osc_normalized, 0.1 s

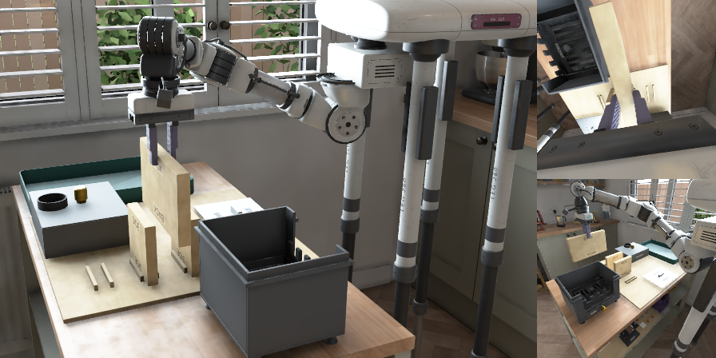R 744 284 335, 1 -3 -100, 99 11 0, 24. Base. Camera 957 1464 711, -32 -89 -33, -94 33 1

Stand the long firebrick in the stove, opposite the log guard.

[-0.125, 0.115, 0.031, -0.008, -0.002, -0.001, 1.00, 0.000, 0.000, 0.000]
